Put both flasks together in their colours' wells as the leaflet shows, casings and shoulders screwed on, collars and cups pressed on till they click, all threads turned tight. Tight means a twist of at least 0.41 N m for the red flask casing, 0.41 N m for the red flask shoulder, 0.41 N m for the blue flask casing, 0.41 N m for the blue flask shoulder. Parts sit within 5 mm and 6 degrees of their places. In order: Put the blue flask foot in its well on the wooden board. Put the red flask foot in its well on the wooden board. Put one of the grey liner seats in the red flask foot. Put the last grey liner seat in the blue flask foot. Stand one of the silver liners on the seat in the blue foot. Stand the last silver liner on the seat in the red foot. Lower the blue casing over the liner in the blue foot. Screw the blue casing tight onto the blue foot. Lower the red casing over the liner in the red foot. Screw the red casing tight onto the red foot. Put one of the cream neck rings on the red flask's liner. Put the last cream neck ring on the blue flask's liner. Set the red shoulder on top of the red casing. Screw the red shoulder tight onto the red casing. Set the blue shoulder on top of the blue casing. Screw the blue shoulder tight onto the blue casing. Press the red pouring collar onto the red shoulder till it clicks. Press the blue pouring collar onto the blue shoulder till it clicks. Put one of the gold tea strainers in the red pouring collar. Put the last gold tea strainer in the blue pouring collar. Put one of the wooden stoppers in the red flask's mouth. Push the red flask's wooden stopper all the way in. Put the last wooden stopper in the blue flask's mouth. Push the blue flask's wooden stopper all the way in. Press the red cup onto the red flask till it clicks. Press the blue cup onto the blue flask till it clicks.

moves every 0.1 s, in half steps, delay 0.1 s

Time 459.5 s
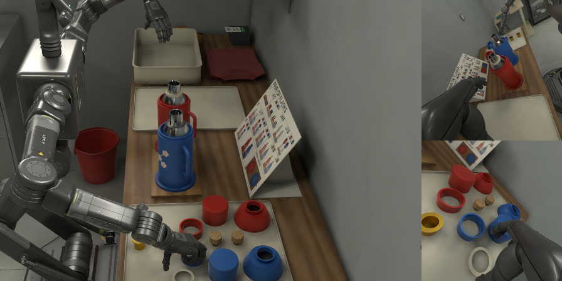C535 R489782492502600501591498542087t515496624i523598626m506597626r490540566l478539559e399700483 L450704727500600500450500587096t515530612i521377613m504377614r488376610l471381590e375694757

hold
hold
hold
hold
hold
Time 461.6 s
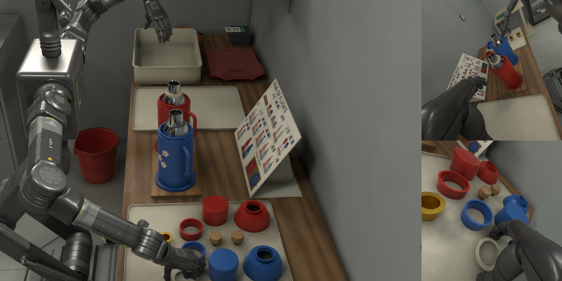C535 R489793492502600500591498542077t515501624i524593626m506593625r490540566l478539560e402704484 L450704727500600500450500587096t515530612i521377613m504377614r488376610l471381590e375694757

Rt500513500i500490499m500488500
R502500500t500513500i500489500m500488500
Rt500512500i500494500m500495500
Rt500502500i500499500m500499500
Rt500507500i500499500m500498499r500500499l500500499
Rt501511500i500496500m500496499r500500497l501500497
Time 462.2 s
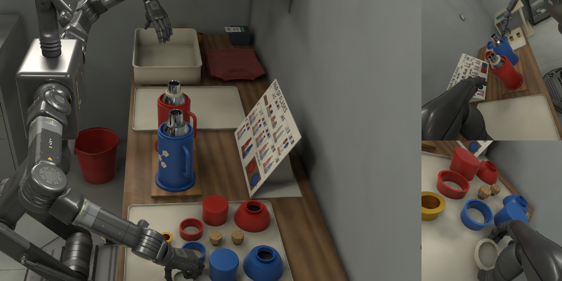C535 R489793491502600500591498542061t515507624i524583625m506582626r490540566l478539560e402704484 L450704727500600500450500587096t515530612i521377613m504377614r488376610l471381590e375694757

Rt501514500i499494500m500494499
Rr500500497l501501497
Rm500494499r500500497l501500497
Rr500500497
Rr500500497l500500498
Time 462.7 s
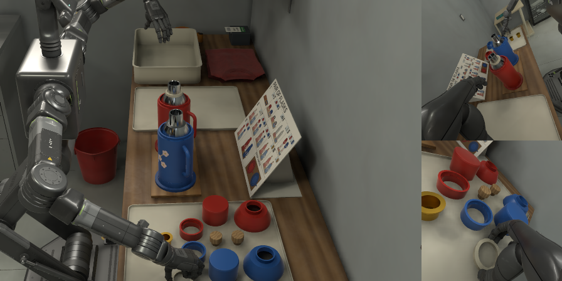C535 R489792491501600500591499542059t515507624i523582625m506581625r490540562l479540555e402704484 L449704727500600500450500587096t515530612i521377613m504377614r488376610l471381590e375694757

hold
R502496502r500501497l500500498
R502474502
R501448506l500501498
R500426528
R495420554t500513499r499501499
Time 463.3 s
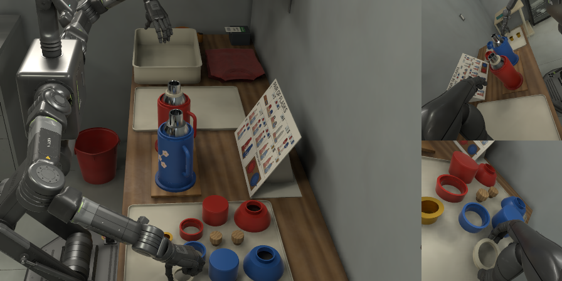C535 R489786492502600500591498542059t515508625i523582625m506582625r490541558l479540552e399701483 L450704727500600500450500587096t515530612i521377613m504377614r488376610l471381590e375694758

R494422576
R493430586l500501499
R492434590r500501499
R494434590
R494436592
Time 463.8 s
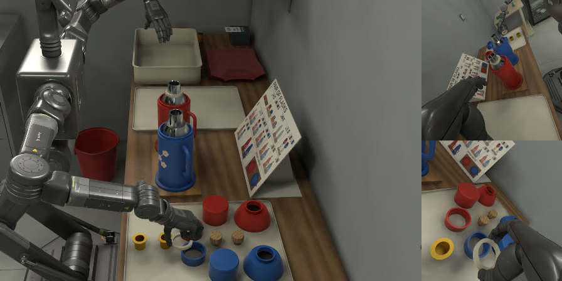C535 R487769510502600500591498542059t515508624i523582625m506582625r490542557l478541551e394696483 L450704727500600500450500587096t515530612i521377613m504377614r488376610l471381590e375694758

R492438590
R492438590
R494434590
R492436590
R492436590
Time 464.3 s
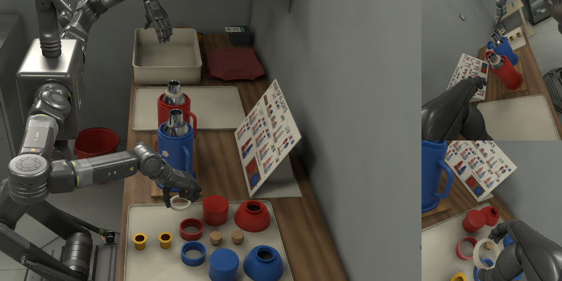C535 R485750536502600500591498542059t515508624i523582625m506582625r490542556l478542551e398698483 L450704727500600500450500587096t515530612i521377613m504377614r488376610l471381590e375694758

R492436590e557516509
R495436588e569510516
R494436590
R492438590
R492436590
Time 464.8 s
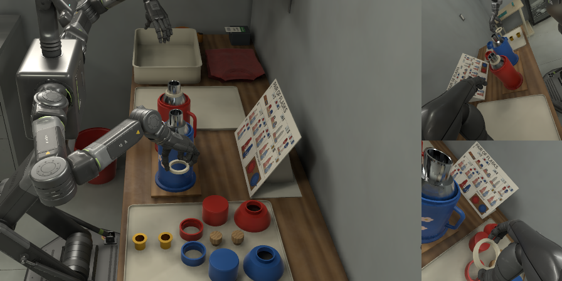C535 R483735557502600500591498542059t515508624i523582625m506582625r490542556l478542551e411700486 L450704727500600500450500587096t515530612i521377613m504377614r488376610l471381590e375694757

R492436590
R492436590
R493438588
R492440590
R492446594e586460580
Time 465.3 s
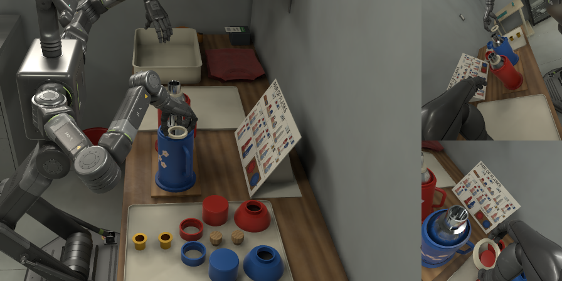C535 R481719581502600500591498542059t515508624i523582625m506582625r490542556l478542551e436699499 L450704727500600500450500587096t515530612i521377613m504377614r488376610l471381590e375694758

R492460598
R490480591
R492504568
R495520536
R499518512
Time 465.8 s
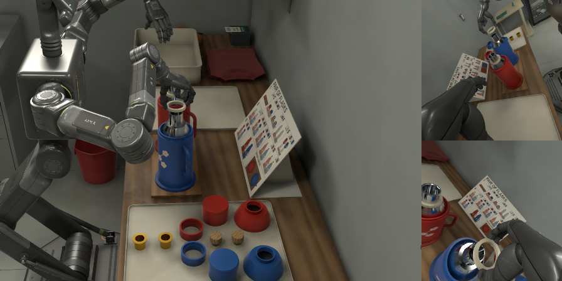C535 R479711604502600500591498542059t515508624i523582625m506582625r490542556l478542551e455692519 L450704728500600500450500587096t515530612i521377613m504377614r488376610l471381590e375694757

R498506502502500500500
hold
hold
R500500498
hold
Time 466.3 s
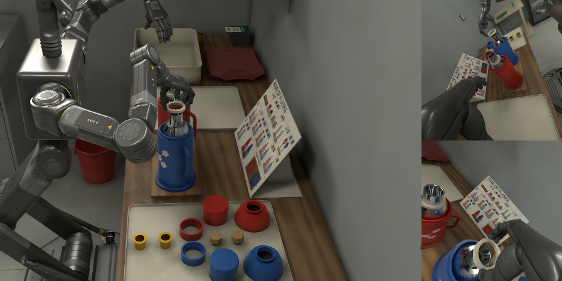C535 R478714606502600501591498542059t515508624i523582625m506582625r490542556l478542551e456693521 L450704728500600500450500587096t515530612i521377613m504377614r488376610l471381590e375694757

R501500494
R501500492
hold
hold
hold
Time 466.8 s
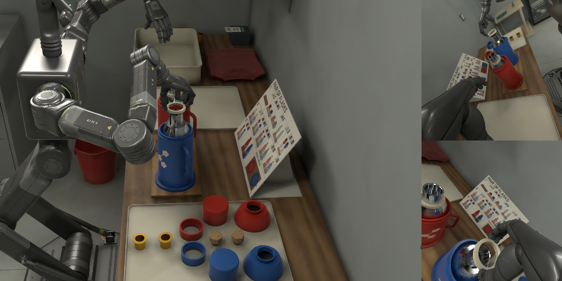C535 R478714605502600501591498542059t515508624i523582625m506582625r490542556l478542551e455693520 L450704728500600500450500587096t515530612i521377613m504377614r488376610l471381590e375694757

R500520502
R500540504502500500500
R500552502
R502552498
R500546498t499513499i500494499r500501500
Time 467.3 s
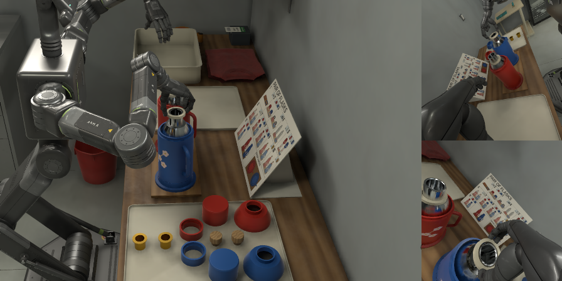C535 R479722606501600502591498542059t515508624i523582625m506582625r490542556l478542551e455699519 L450704728500600500450500587096t515530612i521377613m504377614r488376610l471381590e375694758

R500534498
R500518498
hold
hold
hold
hold
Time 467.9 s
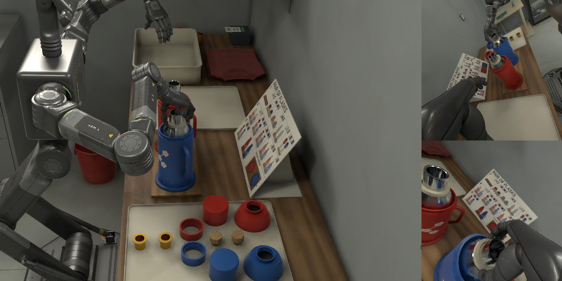C535 R479728606501600501591498542061t514506624i524582625m506582625r490543556l478542551e454702518 L450704728500600500450500587096t515530612i521377613m504377614r488376610l471381590e375694757

Rt501506500i500497500m500497500
R500498498t499500500i500499500m500499500
Rt500499500i500501500m500501500
Rt500499500i500502500m500502500
Rt500499500i500503500m500503500
R500494496t500498500i500503500m500503500
R507472491t501493500i500509500m500509500r500499502l500499503
R519452484t501491500i500511500m500511500r500498506
R545458464t501494500r500499505l501498506
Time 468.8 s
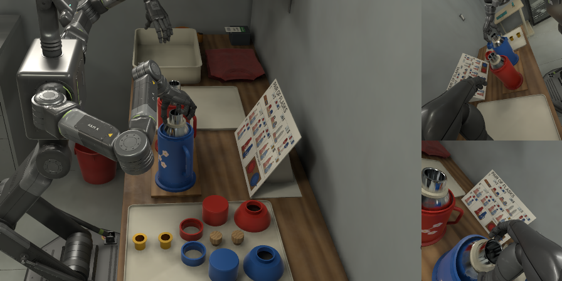C535 R481723605502600502591498542077t514500624i524592625m506592626r490542559l478541553e454699518 L450704728500600500450500587096t515530612i521377613m504377614r488376610l471381590e375694758

R569480446500500502500
R580516439r500500502l500500503e471512461
R577546440m500501500r500500502l500500502e473524468
R575562442r500500502l500500502e472530470
R575564442r500500502
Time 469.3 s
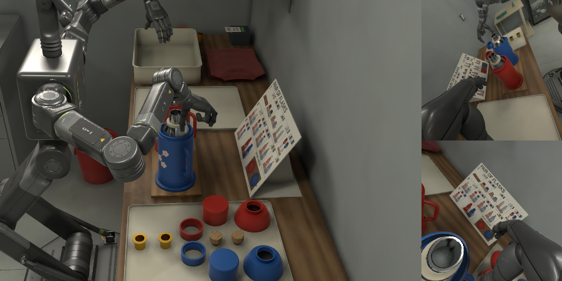C535 R498727592500600501591499542083t515497624i524596625m506596625r490541563l478540558e449701511 L450704727500600500450500587096t515530612i521377613m504377614r488376610l471381590e375694758

R575564442
R575566442r500499501
R575564442498500500500r500499501
R575564442
R575564444r500500501
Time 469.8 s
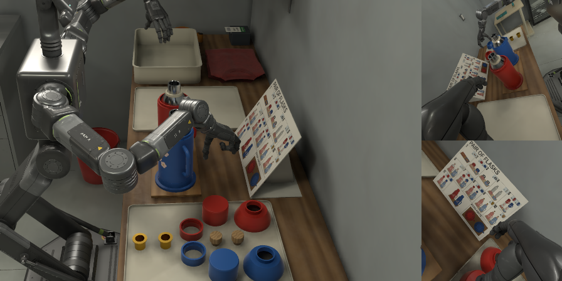C535 R519746576500600500591500542084t515497624i524596625m506596625r490540565l478539559e445710508 L450704728500600500450500587096t515530612i521377613m504377614r488376610l471381590e375694757

R575564444r500500501
R575564444
R573562446
R571562446
R566558451
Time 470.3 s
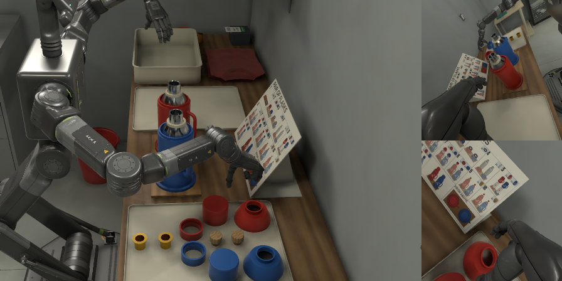C535 R539763562500600500591500542084t515497624i524596625m506596625r490540566l478539559e449716514 L450704728500600500450500587096t515530612i521377613m504377614r488376610l471381590e375694757

R547552466
R526540482e512510521
R509522493
R500506498
hold
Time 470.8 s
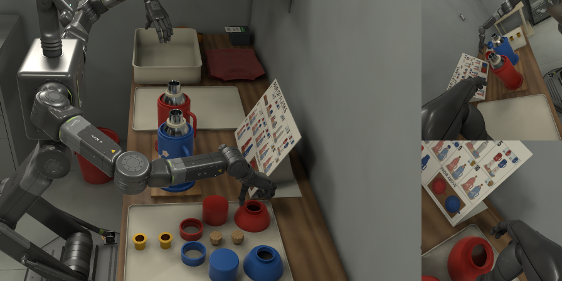C535 R546772557500600500591500542084t515497624i524596625m506596625r490540566l478539559e451719519 L450704728500600500450500587096t515530612i521377613m504377614r488376610l471381590e375694757

hold
hold
hold
R498496500
hold
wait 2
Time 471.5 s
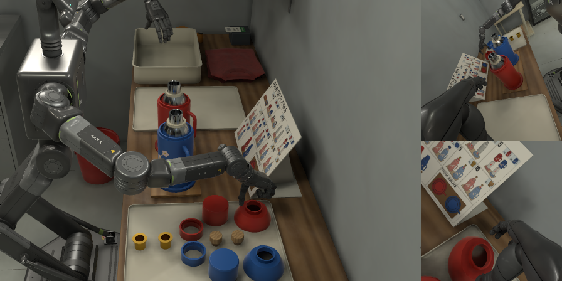C535 R546772557500600500591500542084t515497624i524596625m506596625r490540566l478539559e451719519 L450704728500600500450500587096t515530612i521377613m504377614r488376610l471381590e375694757

R498506500t500506500i499494500m500495500
R500516500498500500500
R500524500m500495500
R500528500t500504501i500498501m500499500
R498530500t500501500m500498500
R498526498
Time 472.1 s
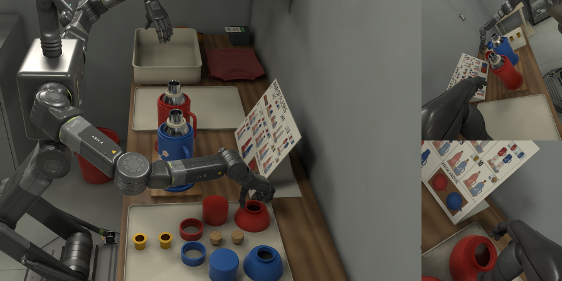C535 R546777557500600499591500542072t515504624i523590625m506591625r490540566l478539559e452721520 L450704728500600500450500587096t515530612i521377613m504377614r488376610l471381590e375694757

R498516498
R498506498i500500499
hold
hold
Rt500503500i500498500m500497500
Rt500509500i500492500m500492500
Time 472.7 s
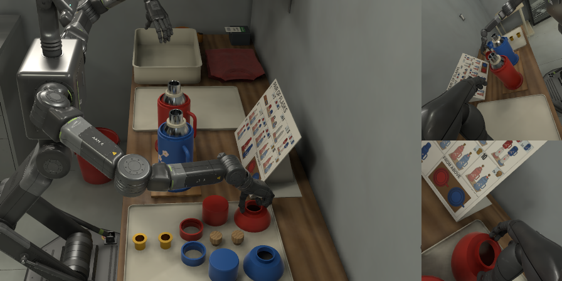C535 R546781557500600499591500542070t515504624i523589625m506590625r490540566l478539559e451722521 L450704728500600500450500587096t515530612i521377613m504377614r488376610l471381590e375694757

Rt500513500i500487500m500488500
Rt500512500i500488500m500488500
Rt500501500i500489500m500488500
Rt501507500i500498500m500499499r500500499
Rt501518498i499496499m500497498r500500497l501500498
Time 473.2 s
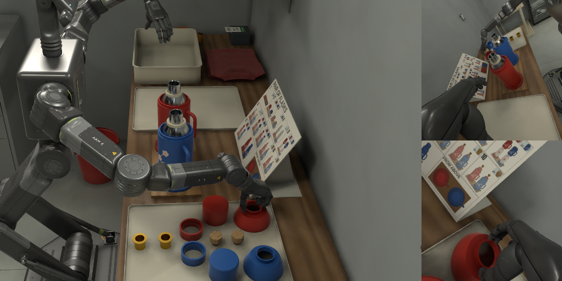C535 R546781557500600499591500542053t515509625i524577626m506577626r490540566l478539559e451722521 L450704728500600500450500587096t515530612i521377613m504377614r488376610l471381590e375694757

Rt502527496i499495499m500496498
Rt502523496i499491499m500492498r500500497l501500497
Rt502522496i499486498m500488497r500500497
Rm500487497r500500497l500500498
Rr500500497l500500498
Rr500500497l500501498
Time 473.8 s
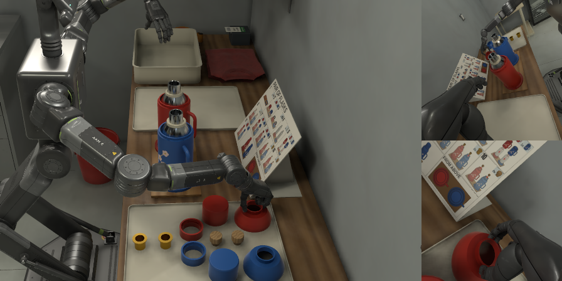C535 R546781557500600499591500542051t515514624i524580625m507580625r490540561l479540555e451722521 L450704728500600500450500587096t515530612i521377613m504377614r488376610l471381590e375694757

hold
R500494500r500501497l500501498
R498470502500498500500
R493442507500496500500
R482418521500488500500m499489498r499501499l500501499
